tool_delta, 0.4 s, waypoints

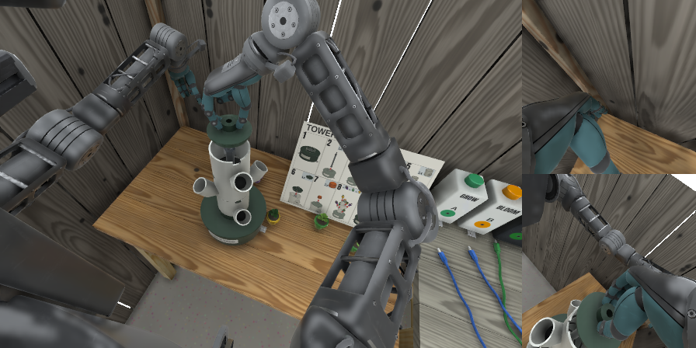R -51 336 392, 0 100 0, -99 0 10, 26, tips 15 23 125, 23 63 125, 6 65 126, -10 43 56. L -205 521 730, 30 94 -17, 46 -30 -83, 96, tips 16 17 120, 21 -109 123, 4 -112 123, -12 -112 119. Base. Camera 779, 4 79 61, 100 -5 0

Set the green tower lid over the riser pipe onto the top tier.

R500502509498498500485t501518496i499494498m500488495r500499501 L500500500t500501500i501497498m500499500r500500500 B500500500
